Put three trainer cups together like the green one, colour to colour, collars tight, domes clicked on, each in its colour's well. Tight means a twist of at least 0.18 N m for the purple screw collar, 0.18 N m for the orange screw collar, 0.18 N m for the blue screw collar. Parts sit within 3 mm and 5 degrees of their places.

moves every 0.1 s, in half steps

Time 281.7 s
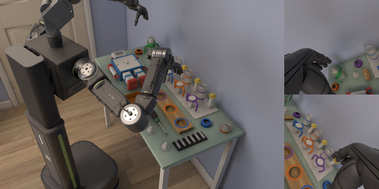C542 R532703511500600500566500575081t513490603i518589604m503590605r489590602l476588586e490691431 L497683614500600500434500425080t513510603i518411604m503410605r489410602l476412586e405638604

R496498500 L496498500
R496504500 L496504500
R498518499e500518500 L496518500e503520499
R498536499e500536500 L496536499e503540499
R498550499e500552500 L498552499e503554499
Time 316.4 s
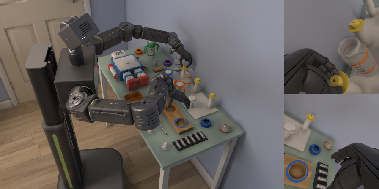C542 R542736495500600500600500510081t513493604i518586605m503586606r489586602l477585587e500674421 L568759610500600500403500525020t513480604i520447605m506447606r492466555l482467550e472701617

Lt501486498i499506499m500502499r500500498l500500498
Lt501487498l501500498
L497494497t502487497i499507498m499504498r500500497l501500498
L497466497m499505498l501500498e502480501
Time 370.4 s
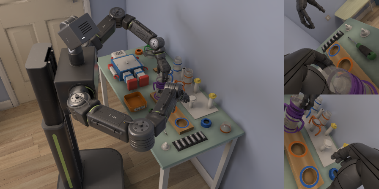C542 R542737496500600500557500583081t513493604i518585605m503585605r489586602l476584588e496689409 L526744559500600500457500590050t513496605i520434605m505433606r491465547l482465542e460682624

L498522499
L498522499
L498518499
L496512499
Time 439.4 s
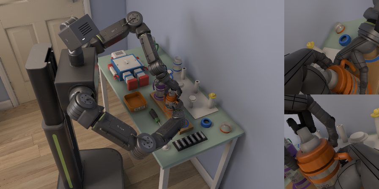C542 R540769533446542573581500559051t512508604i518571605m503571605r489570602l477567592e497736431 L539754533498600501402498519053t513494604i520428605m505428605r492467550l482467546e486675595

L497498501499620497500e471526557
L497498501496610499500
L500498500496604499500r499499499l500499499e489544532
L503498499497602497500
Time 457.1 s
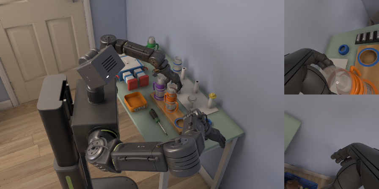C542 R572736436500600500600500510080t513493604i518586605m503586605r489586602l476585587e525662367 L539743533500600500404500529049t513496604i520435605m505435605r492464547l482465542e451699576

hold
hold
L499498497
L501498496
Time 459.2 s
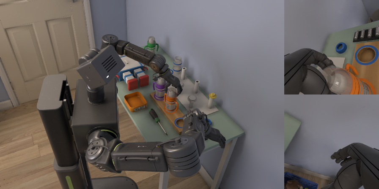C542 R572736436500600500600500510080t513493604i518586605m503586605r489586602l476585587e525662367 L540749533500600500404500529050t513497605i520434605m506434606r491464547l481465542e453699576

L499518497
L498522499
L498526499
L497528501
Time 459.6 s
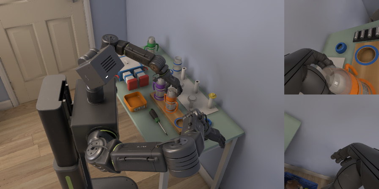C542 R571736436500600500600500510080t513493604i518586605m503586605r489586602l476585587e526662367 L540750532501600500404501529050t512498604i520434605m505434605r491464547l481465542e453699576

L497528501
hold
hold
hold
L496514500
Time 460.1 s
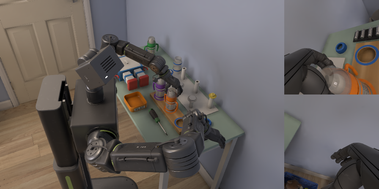C542 R571736436500600500600500510080t513493604i518586605m503586605r489586602l476585587e526662367 L541750532501600501404501529051t511498604i520435605m505435604r491464547l481465542e453699576

L496504500
L497496501
L497488501
L496484500m500507499
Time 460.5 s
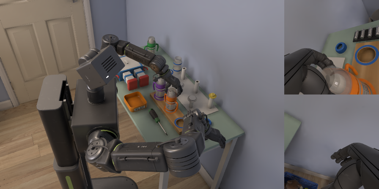C542 R572736436500600500600500510080t513493604i518586605m503586605r489586602l476585587e525662367 L541750532500600500404500529050t512497605i520434605m506434605r491464547l481465542e453699576

L496482499
hold
hold
hold
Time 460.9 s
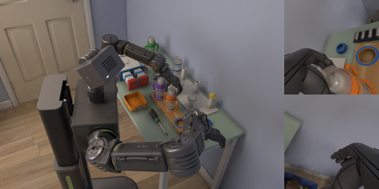C542 R572736436500600500600500510080t513493604i518586605m503586605r489586602l476585587e525662367 L540748532500600500404500529050t512497605i520434605m506434605r491464547l481465542e453699576

L498496499
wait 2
Lt500484500m499509498
L499500497
L499508497
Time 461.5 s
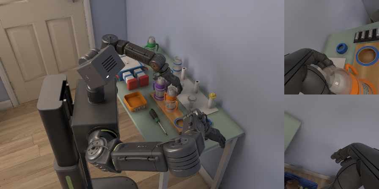C542 R572736436500600500600500510080t513493604i518586605m503586605r489586602l476585587e525662367 L540748533500600500404500529050t512497605i520434605m505434605r491464547l481465542e453699576

L499514497t500489500i499505500m500505499
L496512499t500497500i500501500m500501500
L496508499t500501500i500499500m500499500
L496502499t500501500i500499500m500499500
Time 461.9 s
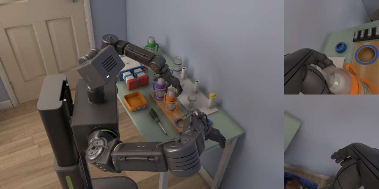C542 R572736436500600500600500510080t513493604i518586605m503586605r489586602l476585587e525662367 L540750533500600500404500529053t512499605i520433605m505433606r491464547l481465542e453699576

L499498497t500502500i500498500m500498500
L499496497t500502500i500497500m500497500
L499486497t500506500i500491500m500491500r500500501l500500501
L498460499t501507500i500487500m500487500r501503503l501502504
L499436504500496500500t501504500r500501504l500501503
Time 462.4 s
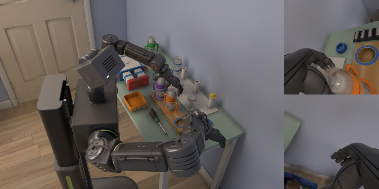C542 R572736436500600500600500510080t513493604i518586605m503586605r489586602l476585587e525662367 L540748533500600500404500529069t512505605i520424606m505424606r491465548l482465544e453699576

L500422515500488500500t501499500r500502504l501502504
L505422536500478500500t500495500i499502500m501502500r500501506l501501505
L511438569500466500500
L517458599500458500500t500496500i500503500r500500503
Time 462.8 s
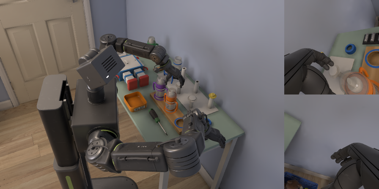C542 R572736436500600500600500510080t513493604i518586605m503586605r489586602l476585587e525662367 L541736538500600500402500519068t513502605i520421606m505421606r492467554l482467549e451698576

L519480620500454500500t500498500i500501500
L520496628500454500500t500493501i500503500m500503499r500499499l500500499
L521506633500452500500t500498500i500501500m500500499r500499500l499500500
L522512634503452499500t500495500i500502500m500502500l500500499
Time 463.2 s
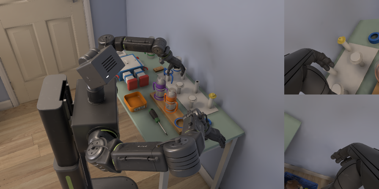C542 R572736436500600500600500510080t513493604i518586605m503586605r489586602l476585587e525662367 L545734558500600499400500493061t513497605i520424606m506424605r492466555l482467550e449699576

L522516634503452499500t500502499i500499499m500499500r500500501l500500501
L522518634503452499500i500499500
L521520631503452499500
L521520633503452499500t500501500
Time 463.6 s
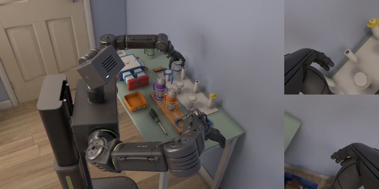C542 R572736436500600500600500510080t513493604i518586605m503586605r489586602l476585587e525662367 L549737580500600499406500467064t512499604i520423605m506423605r492466556l482467550e451698576

L521518633503452499500
L521518633502452501500e553476495
L523518632502450501500e563474493
L523518632504450500500e573472490
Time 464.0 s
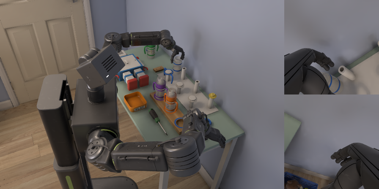C542 R572736436500600500600500510080t513493604i518586605m503586605r489586602l476585587e526662367 L553740602500600498418499443064t512499604i520423606m506423605r492466556l482467550e459695575

L522518634504452500500e586474484
L520518628504454500500
L517522614504458500500
L514522589504464500500
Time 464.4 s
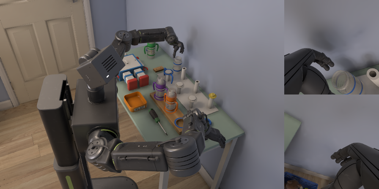C542 R572736436500600500600500510080t513493604i518586605m503586605r489586602l476585587e525662367 L556744623500600498436498423064t512499604i520423606m506423605r492466556l482467550e473692573

L510514556
hold
hold
L497500501503498499500
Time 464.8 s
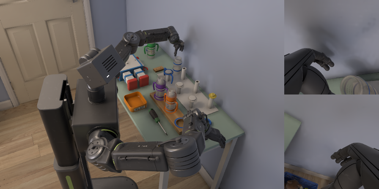C542 R572736436500600500600500510080t513493604i518586605m503586605r489586602l476585587e525662367 L558746630500600499443499418064t512499604i520423606m506423605r492466556l482467550e481693570

hold
hold
L498506493
L499512487
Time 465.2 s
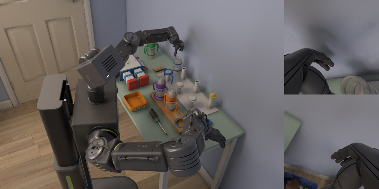C542 R572736436500600500600500510080t513493604i518586605m503586605r489586602l476585587e525662367 L558746630500600500444500417064t512499604i520423606m506423605r492466556l482467550e481693570

L501518481
L501520481t500497500i500502500m500503500
L501526486t500494500i500504500m500505500
L500532489i500504500m500505500
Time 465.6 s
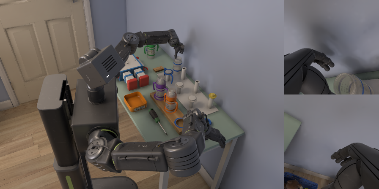C542 R572736436500600500600500510080t513493604i518586605m503586605r489586602l476585587e525662367 L558750628500600500444500417059t513497604i520424605m506425605r492466556l482467550e480694571

L498534493t500495500i500504500m500505500
L497530497t500495500i500504500m500505500
L499522497t500495500i500504500m500505500
L497514497t500495500i500504500m500505500
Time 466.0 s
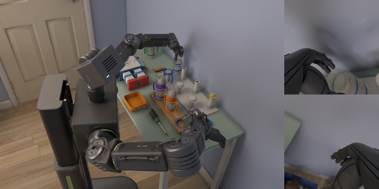C542 R572736436500600500600500510080t513493604i518586605m503586605r489586602l476585587e525662367 L558755627500600500444500417047t513491604i520430605m506431605r492466556l482467550e481696570

Lt500495500i500505500m500505500
Lt500496500i500505500m500505500
Lt500501500i500505500m500499500
Li500501500m499500500
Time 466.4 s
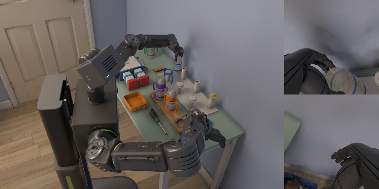C542 R572736436500600500600500510080t513493604i518586605m503586605r489586602l476585587e525662367 L558756627500600500444500417042t513489605i520434606m506435605r492466556l482467550e481696570

Lt500493499i500502499m500503499r500500499l501500499
Lt501486498i500504499m500506498r500500497l501500498
L498476499500502500500t501483497i499507499m500508498
L499438497500506500500t501485498l501500498
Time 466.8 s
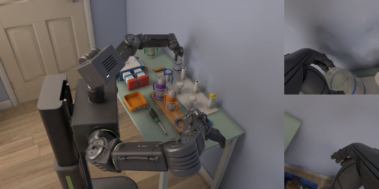C542 R572736436500600500600500510080t513493604i518586605m503586605r489586602l476585587e525662367 L558755627500600500443500418040t513487604i520434605m505435605r492466553l483467549e481696570

L498398493500510500500t501485498i499509499m500508499r500500498l501500498e488466504
L499370487500514500500r500500498e486454503
L501358475500516500500r500500498l500500498
L505356461500516500500
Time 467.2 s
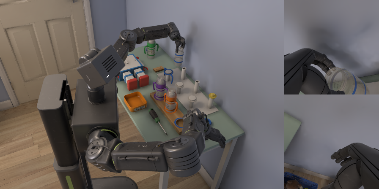C542 R572736436500600500600500510080t513493604i518586605m503586605r489586602l476585587e525662367 L559735625500600500437500422039t513488604i520435605m505436605r492466551l483467546e477690571

L510366442500516500500i499507499r500500498l500500498
L516382420500516500500
L521404397500516500500
L525428377500518500500t501484497r500499498l500499499
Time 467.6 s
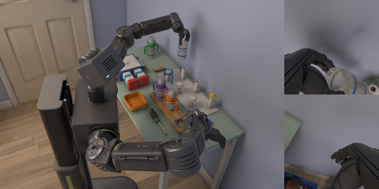C542 R572736436500600500600500510080t513493604i518586605m503586605r489586602l476585587e525662367 L562717612500600500430500428039t513488604i520435605m505436605r492466549l482467545e475684571

L528452365500518500500e499478497
L529476357500518500500e501482496
L526492351499518502500e507484494
L524500348499518502500t501484498r499499499l500499499e511488494
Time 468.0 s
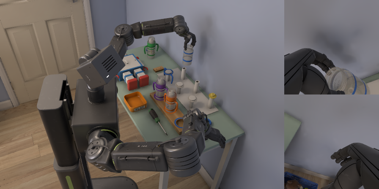C542 R572736436500600500600500510080t513493604i518586605m503586605r489586602l476585587e525662367 L567712590500600501424501435039t513487604i520435605m505436605r492465548l482466544e473681571

L515504347497516501500e514488493
L509504347498516499500e514488493
L498504347498518499500e514488493
L490504346498518499500e516486491
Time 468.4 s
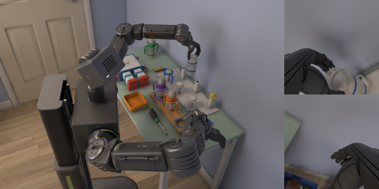C542 R572736436500600500600500510080t513493604i518586605m503586605r489586602l476585587e525662367 L569713565500600501418501443039t513487605i520435605m505436605r491465547l482465543e475679570

L481506346497518501500e517484490
L473506350497518501500e520480487
L466506351497518501500e520468482
L459508353497518501500e521464480
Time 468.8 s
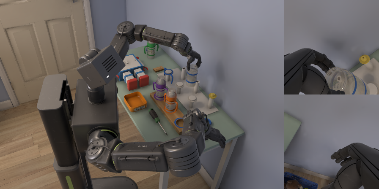C542 R572736436500600500600500510080t513493604i518586605m503586605r489586602l476585587e525662367 L565714541501600501413501451039t513487605i520435605m505436605r491465547l482465543e477676568

L455518353499518502500e525458475
L451530358499518502500e529456471
L453552368497516501500e536466469
L457574380497516501500
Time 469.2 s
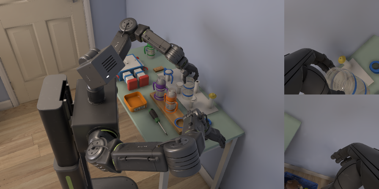C542 R572736436500600500600500510080t513493604i518586605m503586605r489586602l476585587e525662367 L558719519501600501408501460039t513487605i520435605m505436605r491465547l482465543e481669564

L464598400497518501500
L471620420497518501500
L479628444497518501500
L484624466497516501500
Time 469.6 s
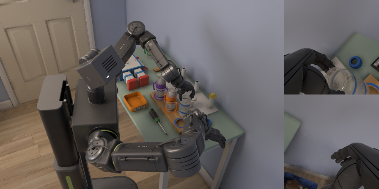C542 R572736436500600500600500510080t513493604i518586605m503586605r489586602l476585587e525662367 L554738507500600501405500469039t513487605i520435605m505436605r491465547l482465543e490672561

L488598480
L491560490
L495526496500504500500
hold
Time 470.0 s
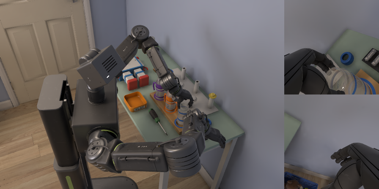C542 R572736436500600500600500510080t513493604i518586605m503586605r489586602l476585587e525662367 L553748505500600500404500473039t513487605i520435605m505436605r491465547l482465543e494678561

hold
hold
L497508501
L497520503
L497530503
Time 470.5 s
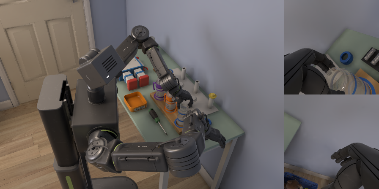C542 R572736436500600500600500510080t513493604i518586605m503586605r489586602l476585587e525662367 L553749506500600500404500473039t513487605i520435605m505436605r491465547l482465543e494678561

L497534501
L498530499
L498522499
L498514499
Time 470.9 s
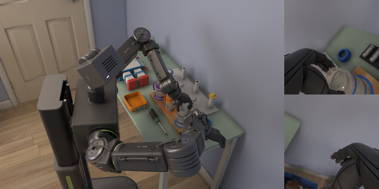C542 R572736436500600500600500510080t513493604i518586605m503586605r489586602l476585587e525662367 L553755506500600500404500473039t513487605i520435605m505436605r491465547l482465543e495681561

L498508499
hold
L498502499
hold
